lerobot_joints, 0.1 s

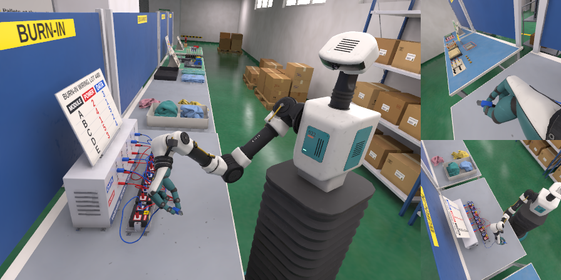R joints 36 12 96 58 -98 31, 546 -121 1065, -29 72 -63, 96 23 -18, 1, tips 16 34 124, 17 56 126, 7 45 62, -10 43 55, -22 42 50. Torso joints 402. Base. Camera 821 434 1619, -52 -73 -44, -84 54 8
{"j1.pos": 36.3, "j2.pos": 12.1, "j3.pos": 96.5, "j4.pos": 58.3, "j5.pos": -97.8, "j6.pos": 30.8, "grip.pos": 1, "thumb_x.pos": 16.2, "thumb_y.pos": 34.2, "thumb_z.pos": 124.1, "index_x.pos": 16.5, "index_y.pos": 55.6, "index_z.pos": 125.7, "middle_x.pos": 6.8, "middle_y.pos": 44.9, "middle_z.pos": 62.5, "ring_x.pos": -9.9, "ring_y.pos": 43.4, "ring_z.pos": 55.5, "little_x.pos": -22.1, "little_y.pos": 42.0, "little_z.pos": 50.5, "t1.pos": 401.5, "forward.pos": 0.0, "left.pos": 0.0, "turn_left.pos": 0.0}

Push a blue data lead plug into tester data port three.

{"j1.pos": 37.1, "j2.pos": 16.9, "j3.pos": 96.4, "j4.pos": 62.2, "j5.pos": -97.1, "j6.pos": 44.7, "grip.pos": 0, "thumb_x.pos": 18.0, "thumb_y.pos": 49.3, "thumb_z.pos": 119.0, "index_x.pos": 19.0, "index_y.pos": 40.5, "index_z.pos": 119.6, "middle_x.pos": 6.8, "middle_y.pos": 44.6, "middle_z.pos": 62.9, "ring_x.pos": -9.9, "ring_y.pos": 43.4, "ring_z.pos": 55.2, "little_x.pos": -21.4, "little_y.pos": 41.3, "little_z.pos": 50.9, "t1.pos": 401.5, "forward.pos": -0.1, "left.pos": 0.0, "turn_left.pos": 0.0}
